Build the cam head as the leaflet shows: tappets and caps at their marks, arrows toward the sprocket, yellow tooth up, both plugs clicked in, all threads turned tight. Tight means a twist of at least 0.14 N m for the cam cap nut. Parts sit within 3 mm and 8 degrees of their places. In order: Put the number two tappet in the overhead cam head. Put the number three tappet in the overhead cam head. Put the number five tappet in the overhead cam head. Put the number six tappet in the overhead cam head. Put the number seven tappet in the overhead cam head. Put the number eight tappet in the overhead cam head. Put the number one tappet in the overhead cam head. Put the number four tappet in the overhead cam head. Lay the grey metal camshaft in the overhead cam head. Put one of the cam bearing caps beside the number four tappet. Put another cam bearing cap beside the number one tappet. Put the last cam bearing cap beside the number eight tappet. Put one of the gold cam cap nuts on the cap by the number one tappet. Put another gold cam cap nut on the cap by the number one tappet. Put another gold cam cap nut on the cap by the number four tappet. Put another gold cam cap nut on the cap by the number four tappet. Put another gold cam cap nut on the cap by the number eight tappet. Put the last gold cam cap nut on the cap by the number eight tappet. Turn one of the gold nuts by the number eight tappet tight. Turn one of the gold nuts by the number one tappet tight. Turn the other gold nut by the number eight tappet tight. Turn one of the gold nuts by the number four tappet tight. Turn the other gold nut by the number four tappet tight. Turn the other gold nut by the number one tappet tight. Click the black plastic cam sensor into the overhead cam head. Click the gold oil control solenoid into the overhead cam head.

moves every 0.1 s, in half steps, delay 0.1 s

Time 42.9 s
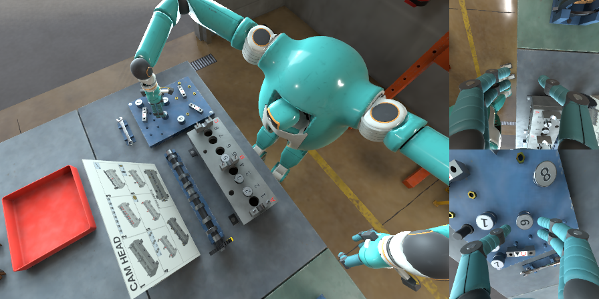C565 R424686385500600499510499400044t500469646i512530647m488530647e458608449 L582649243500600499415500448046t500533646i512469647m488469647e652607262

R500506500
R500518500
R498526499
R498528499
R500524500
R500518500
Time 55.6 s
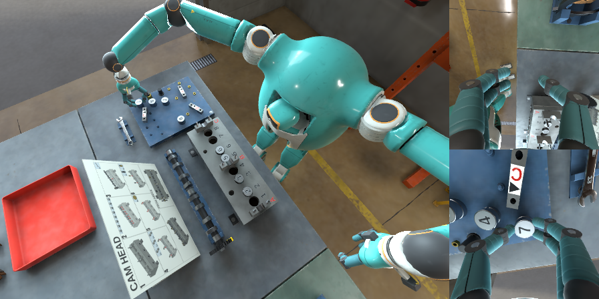C565 R392693402499600499407499463027t500477645i512521646m488521647e453614441 L582649243500600499415500448046t500533646i512469647m488469647e652607262

R523450482499472497500t500510498i500493498m500492498
R544446471500450500500t500511497i500492498
R563442458500434500500t500512496i500491497m500490497
R572444451500426500500t500513496i500490497
R576446449498422499500e513478510
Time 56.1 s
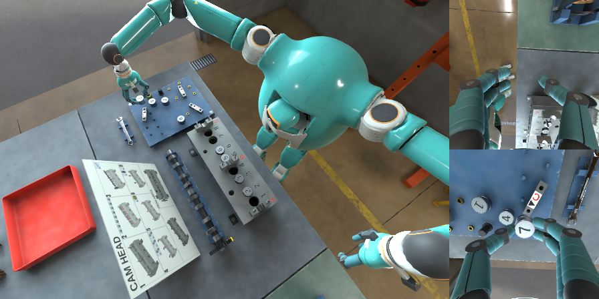C565 R401679396500600499425499434027t500477645i512521646m488521647e456609446 L582649243500600499415500448046t500533646i512469647m488469647e652607262

R577448447499422497500e510480507
R578450448499424497500e505482498
R579454446501424498500e501488494
R579452446500424500500
R579458446498424499500
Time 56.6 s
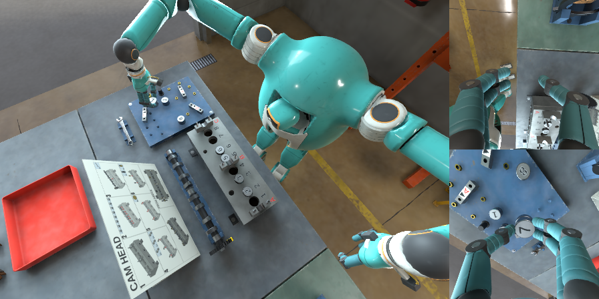C565 R423665381500600499490499401027t500477645i512521646m488521647e459604447 L582649243500600499415500448046t500533646i512469647m488469647e652607262

R580458444499422497500
R583462443501422498500
R583464443500424500500
R585468444498424499500
R585472442498422499500e487484450
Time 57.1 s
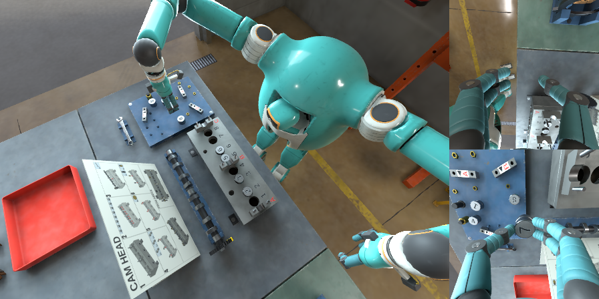C565 R446654366500600499560499420027t500477645i512521646m488521647e456601440 L582649243500600499415500448046t500533646i512469647m488469647e652607262

R585480442500422500500e488482440
R588488441500424500500e487486431
R585502442500424500500e487494426
R582518445501426498500e487502426
R570534452498430499500e491508432
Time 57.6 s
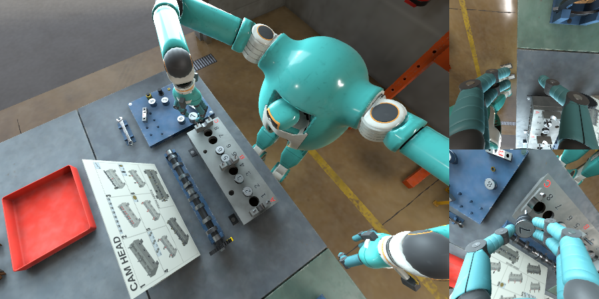C565 R470650350500600500598500482027t500477645i512521646m488521647e453598423 L582649243500600500415500448046t500533646i512469647m488469647e651607262

R557554462498434499500
R537566477500440500500
R519564487500448500500
R509546495498464499500
R504526500498480499500
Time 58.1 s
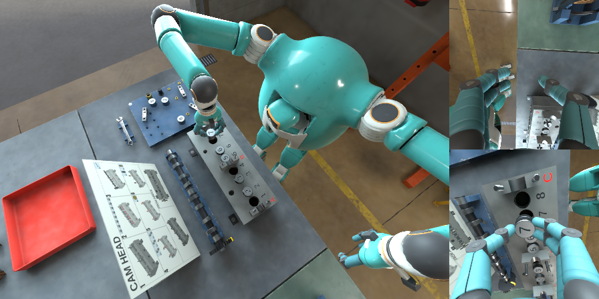C565 R483664341500600500591500541027t500478645i512521646m488521647e450604408 L582649243500600499415500448046t500533646i512469647m488469647e652607262

R500510500
hold
hold
R500500500500500500500
hold
R501508503
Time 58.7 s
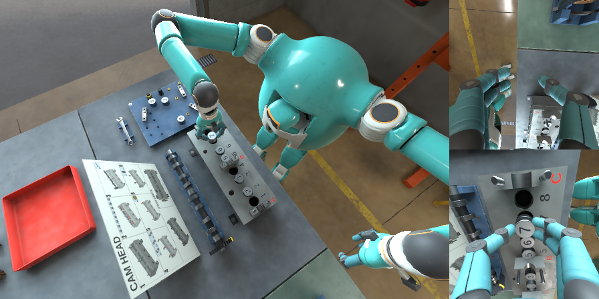C565 R483668341500600499587500549027t500478645i512521646m488521647e449606408 L582649243500600499415500448046t500533646i512469647m488469647e652607262

R503516503
R501518503
R500514500
R500514500
R502514501
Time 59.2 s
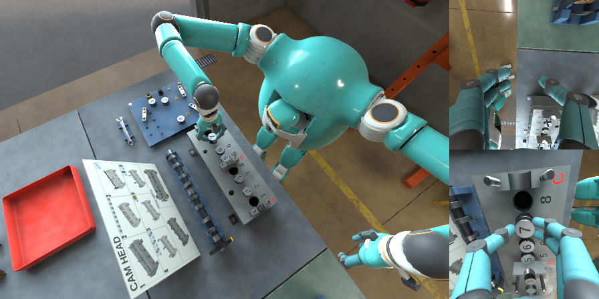C565 R484671341500600499587500549027t500478645i512521646m488521647e449608408 L582649243500600499415500448046t500533646i512469647m488469647e652607262

R500514500
R500512500
R500508500
hold
hold
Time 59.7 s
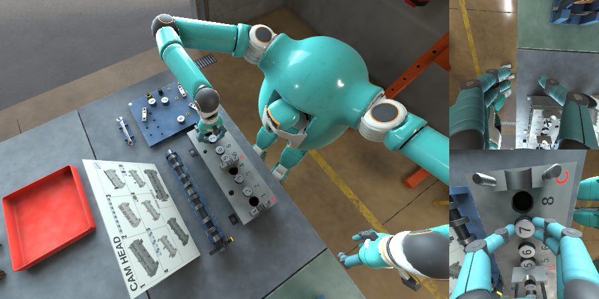C565 R484675341500600499587500549027t500478645i512521646m488521647e449609408 L582649243500600499415500448046t500533646i512469647m488469647e652607262

hold
Rt500506498i500495498m500494498
Rt500499500i500499500m500499500
Rt500499500i500502500m500502500
Rt500498500i500503500m500503500
Rt500497500i500504500m500504500
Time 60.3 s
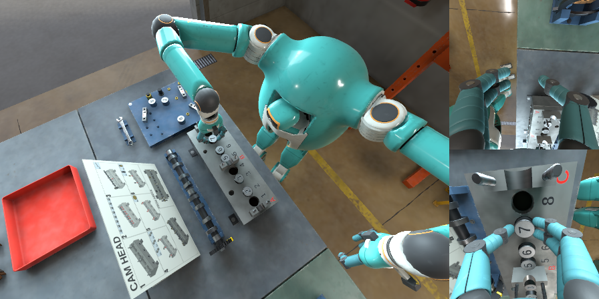C565 R484675341500600499587500549030t500475646i512522647m488523647e449609408 L582649243500600499415500448046t500533646i512469647m488469647e652607262

Rt500493500i500507500m500507500
Rt500495500
hold
hold
hold
R500492500
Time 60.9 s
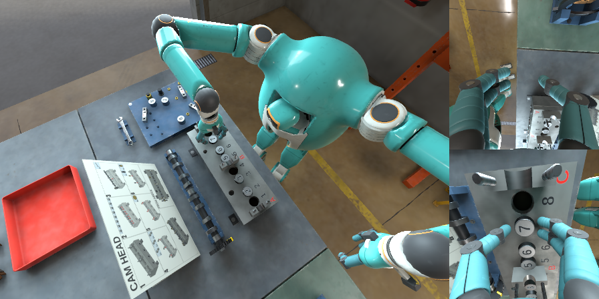C565 R484675341500600499587500549044t500469646i512530647m488530647e449609408 L582649243500600499415500448046t500533646i512469647m488469647e652607262

R500478500
R497456501e506474507
R497436503e508464510
R489424510e510466522
R475424522500502500500e510470535
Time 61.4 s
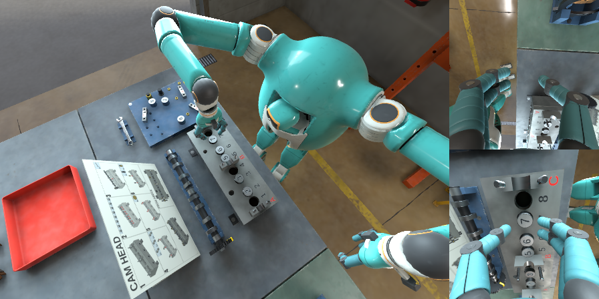C565 R483663342500600499587501549044t500469646i512530647m488530647e450604409 L582649243500600499415500448046t500533646i512469647m488469647e651607262

R460440535
R447468550
R438494560
R432520564503502499500
R432538564
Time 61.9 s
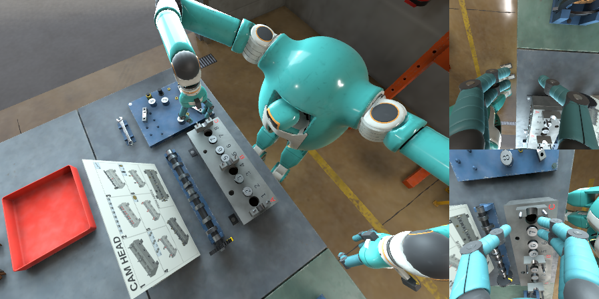C565 R471653353500600499588501548044t500469646i512530647m488530647e452601426 L582649243500600499415500448046t500533646i512469647m488469647e652607262

R435548561500502500500
R439558558
R442564555
R447572550
R453576545500502500500
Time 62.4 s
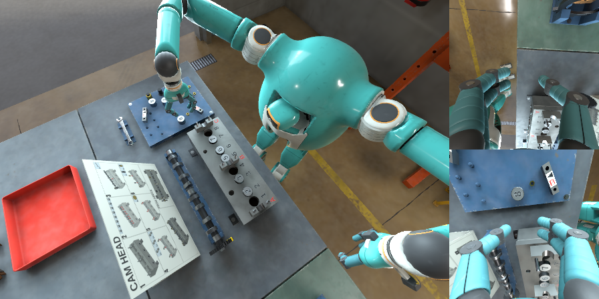C565 R452669371501600499588500547044t500469646i512530647m488530647e457606444 L582649243500600499415500448046t500533646i512469647m488469647e652607262

R465574535
R477564522
R488546512
R494526504
R497512501
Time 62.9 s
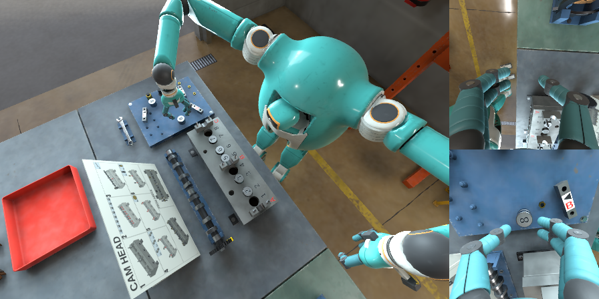C565 R445686377501600499589500546044t500469646i512530647m488530647e458609449 L582649243500600499415500448046t500533646i512469647m488469647e652607262

hold
hold
hold
R502510501
R502522501e495498496
R501528503
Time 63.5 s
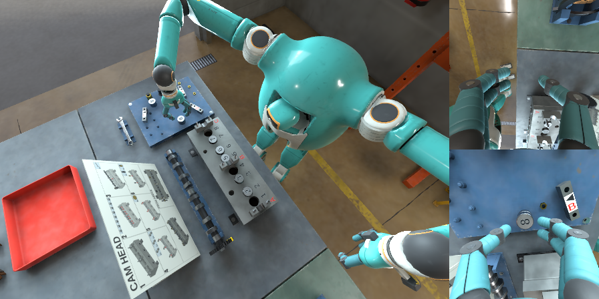C565 R445687377501600499589500546044t500469646i512530647m488530647e458610449 L582649243500600499415500448046t500533646i512469647m488469647e652607262

R500524500
R502524501
R498514499
R500508500
hold
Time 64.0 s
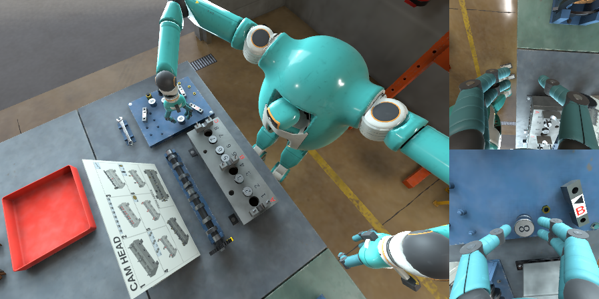C565 R445694378501600499589500546044t500469646i512530647m488530647e457610448 L582649243500600499415500448046t500533646i512469647m488469647e652607262

hold
hold
Rt500505500i500495500m500494500
hold
Rt500505500i500495500m500494500
Rt500505500i500495500m500494500
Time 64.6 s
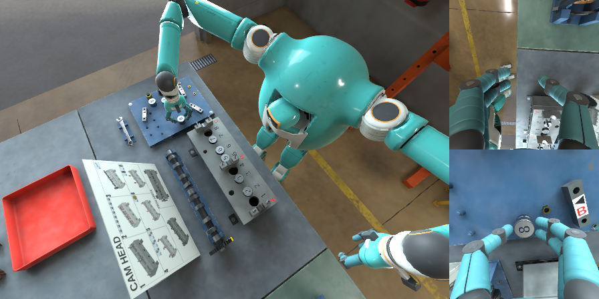C565 R445694378501600499589500546035t500473646i512526647m488525647e457611448 L582649243500600499415500448046t500533646i512469647m488469647e652607262

Rt500505500i500495500m500494500
Rt500505500i500495500m500494500
Rt500501499i500499499m500498499
Rt500506498i500496499m500495498
Rt500511496i500493498m500491497
Rt500514495i500490497m500489496
R500492500
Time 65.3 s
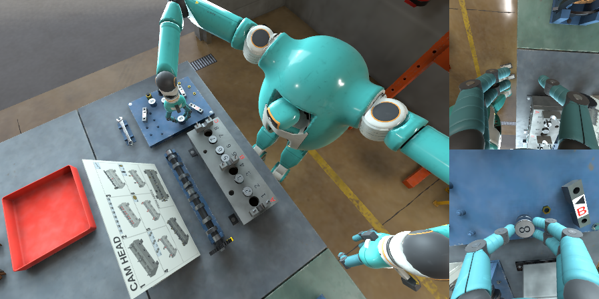C565 R445694378501600499589500546027t500477645i512522646m488521647e457611448 L582649243500600499415500448046t500533646i512469647m488469647e652607262

R500478500500502500500t500513496
R504456495
R512432488
R522416479502502501500
R532410473
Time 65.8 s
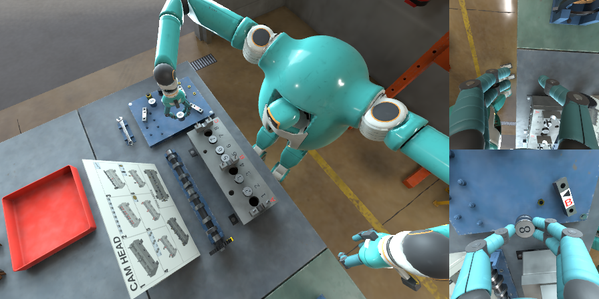C565 R447682376500600499589500545027t500478645i512521646m488521647e458608449 L582649243500600499415500448046t500533646i512469647m488469647e652607262

R540410465500504500500
R546414461
R551420455501502498500
R554424452501502498500e484478447
R559434448500504500500e485476441
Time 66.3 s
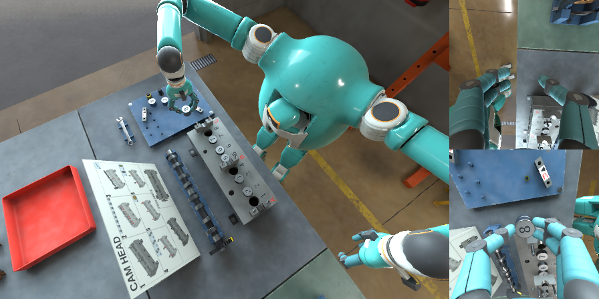C565 R459659366500600499590500543027t500478645i512521646m488521647e456604442 L582649243500600499415500448046t500533646i512469647m488469647e652607262

R565444444e486478430
R564464446500502500500
R557492451
R545530463501502498500
R529556474
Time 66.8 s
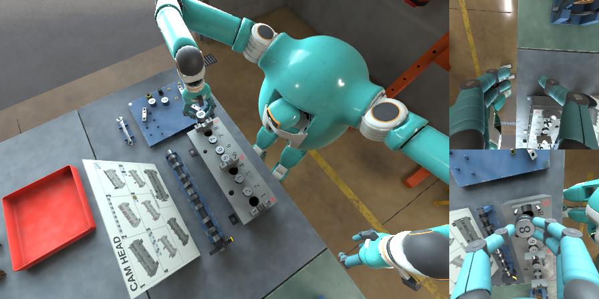C565 R476650352500600500591500541027t500478645i512521646m488521647e452599424 L582649243500600499415500448046t500533646i512469647m488469647e652607262

R517570486
R508570497e493520492
R502554501498502499500
R500534500
R500516500500500500500
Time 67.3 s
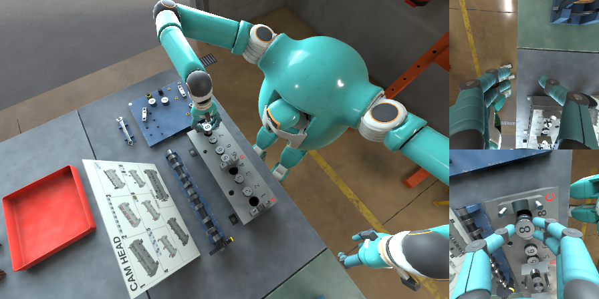C565 R479666349500600499592500539027t500478645i512521646m488521647e450604418 L582649243500600499415500448046t500533646i512469647m488469647e651607262

hold
hold
hold
R498508504
R498516505
R496516505
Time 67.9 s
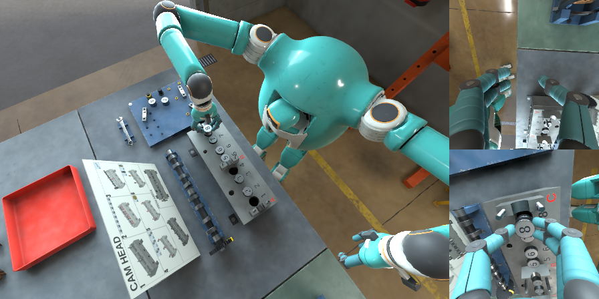C565 R479669349500600499592500539027t500478645i512521646m488521647e450606418 L582649243500600499415500448046t500533646i512469647m488469647e652607262

R497514501
R500514500
R502514501
R500514500
R500514500
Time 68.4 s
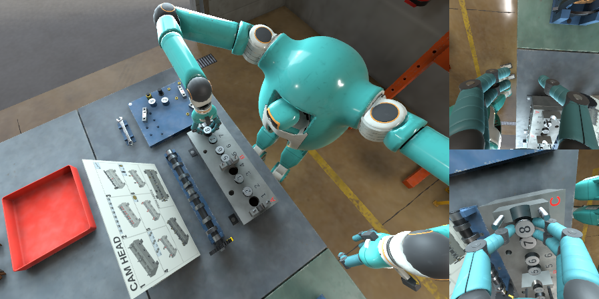C565 R478673350500600499592500539027t500478645i512521646m488521647e449607419 L582649243500600499415500448046t500533646i512469647m488469647e652607262

hold
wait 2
R500500500t500507498i500495499m500495499
Rt500499500i500499500m500499500
Rt500499500i500502500m500501500
Rt500498500i500503500m500503500
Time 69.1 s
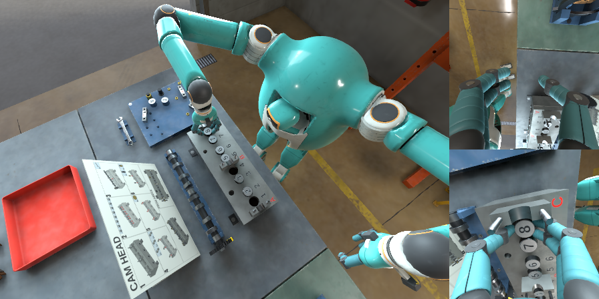C565 R478675350500600499592500539029t500476646i512522647m488521647e449608419 L582649243500600499415500448046t500533646i512469647m488469647e652607262

Rt500497500i500504500m500504500
Rt500493500i500506500m500507500
Rt500495500
hold
Rt500499500i500502500
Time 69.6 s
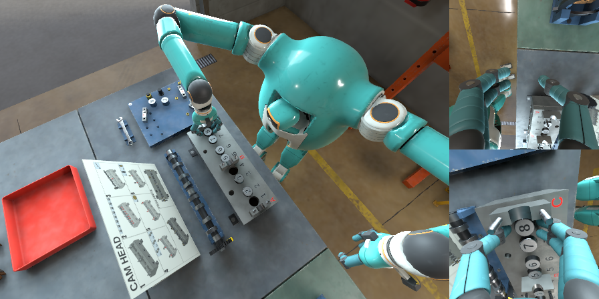C565 R478675350500600499592500539041t500470646i512528647m488528647e449608419 L582649243500600499415500448046t500533646i512469647m488469647e652607262

hold
R500492500
R500476500
R500458500
R500446500
R498438499500502500500
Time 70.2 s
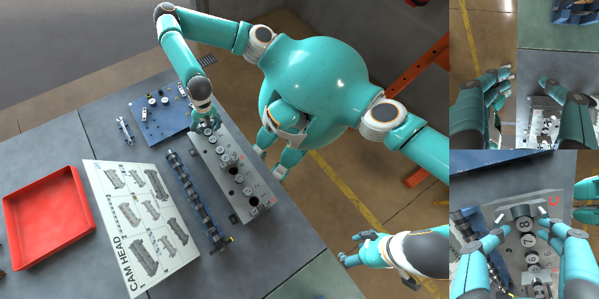C565 R478670350500600499592500539044t500469646i512530647m488530647e450606419 L582649243500600499415500448046t500533646i512469647m488469647e652607262

R497436501500504500500
R488444512500508500500e511474520
R472458527500512500500
R456478544500516500500
R440498561500520500500
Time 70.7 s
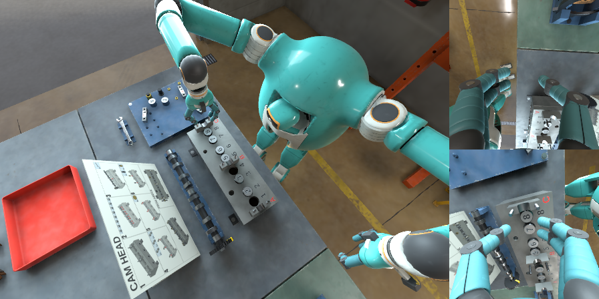C565 R475654353500600499594500534044t500469646i512530647m488530647e452600424 L582649243500600499415500448046t500533646i512469647m488469647e652607262

R431516570500522500500
R430526572502522501500
R431534570502522501500
R432538568500522500500
R433542566500522500500
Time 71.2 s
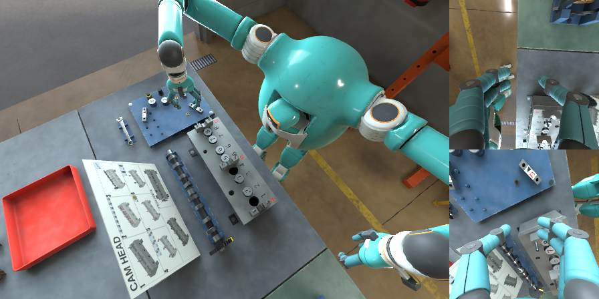C565 R457659371500600499599500514044t500469646i512530647m488530647e458603446 L582649243500600499415500448046t500533646i512469647m488469647e652607262

R433544566500524500500
R435546565500524500500
R435548565502524501500
R435550565501522503500
R436552563499522502500
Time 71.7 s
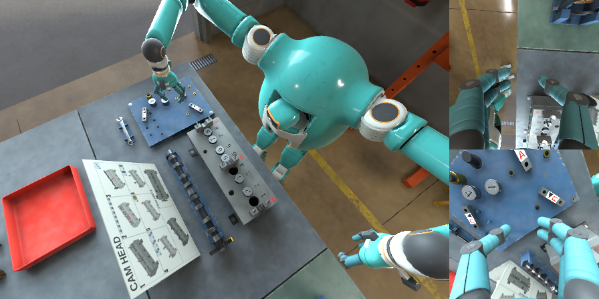C565 R439671389501600499600499492044t500469646i512530647m488530647e466604459 L582649243500600499415500448046t500533646i512469647m488469647e652607262

R441552559500522500500
R449548549502520501500
R463540538501516503500
R479528521499510502500
R491514509
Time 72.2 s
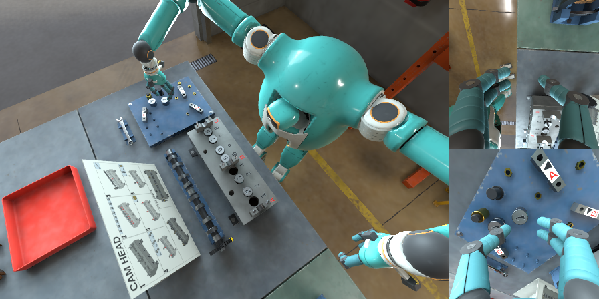C565 R424685404500600499596499473044t500469646i512530647m488530647e467605461 L582649243500600499415500448046t500533646i512469647m488469647e652607262

hold
R500502500
hold
R500500500
R500506500
R500516500
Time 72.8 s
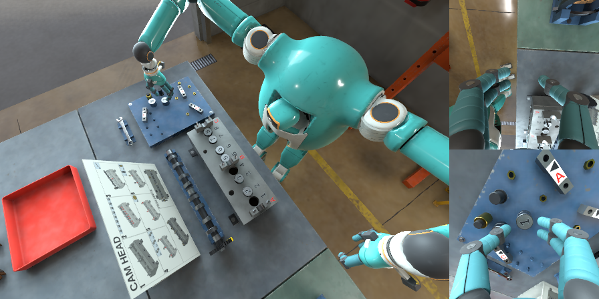C565 R423687405500600499596500471044t500469646i512530647m488530647e467605461 L582649243500600499415500448046t500533646i512469647m488469647e652607262

R500524500
R500528500
R500526500
R500518500
R500510500
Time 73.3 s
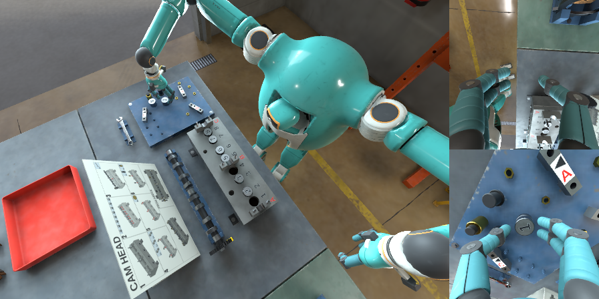C565 R423693405500600499596500471044t500469646i512530647m488530647e466606460 L582649243500600499415500448046t500533646i512469647m488469647e652607262

R500506500
hold
hold
hold
Rt500505500i500495500m500494500
hold
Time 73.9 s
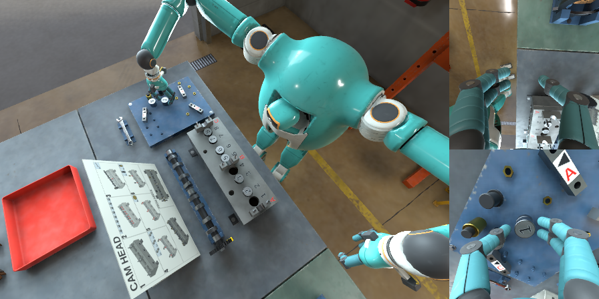C565 R422694405500600499596500471043t500469646i512530647m488529647e465607460 L582649243500600499415500448046t500533646i512469647m488469647e652607262

Rt500505500i500495500m500494500
Rt500505500i500495500m500494500
Rt500505500i500495500m500494500
Rt500505500i500495500m500497500
Rt500500499i500498500m500499499
Rt500506498i500497499m500494498
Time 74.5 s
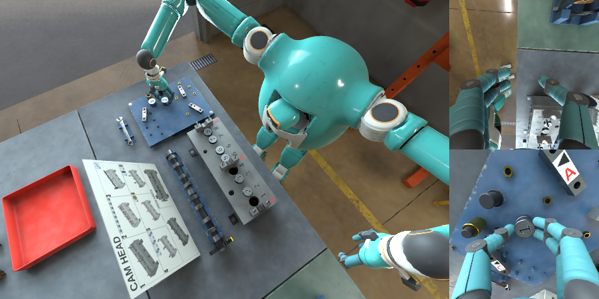C565 R423694405500600499596500471029t500476646i512522647m488522647e465607460 L582649243500600499415500448046t500533646i512469647m488469647e652607262

Rt500511497i500493498m500490497
Rt500515495i500490496m500488496
R500490500i500490497
R500474500m500488496
R502452496500498500500
R506430492500492500500
R515418482501488498500
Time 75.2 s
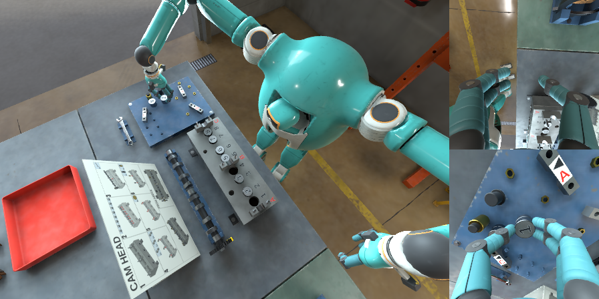C565 R423689405500600499596500472026t500478645i512521646m488521647e467605461 L582649243500600499415500448046t500533646i512469647m488469647e652607262

R526414468501486498500
R536418450500484500500
R546428437500482500500
R554440430500482500500
R559450423500482500500
